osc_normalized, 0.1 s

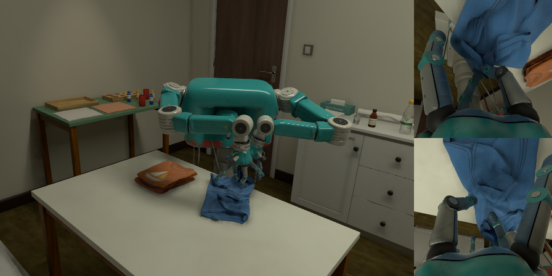R 474 27 99, 2 0 -100, -94 -35 -2, 30, tips 0 -22 123, 96 0 109, 0 22 123, -97 0 108. L 308 61 72, -6 -33 -94, 89 -44 9, 0, tips 0 4 123, 76 0 121, 0 -8 121, -85 0 118. Base. Camera 1594 -90 655, -94 -1 -33, -2 100 3

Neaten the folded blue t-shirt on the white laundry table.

[-0.012, -0.018, 0.010, 0.001, 0.000, -0.076, 0.52, 0.000, 0.000, 0.000, 0.000, 0.000, 0.000, 0.000, 0.000, 0.000, 0.000, 0.000, 0.000, 0.000, 0.000, 0.000, 0.000, 0.000, 0.000, 1.00, 0.000, 0.000, 0.000, 0.000, 0.000, 0.000, 0.000, 0.000, 0.000, 0.000, 0.000, 0.000, 0.000, 0.000, 0.000]
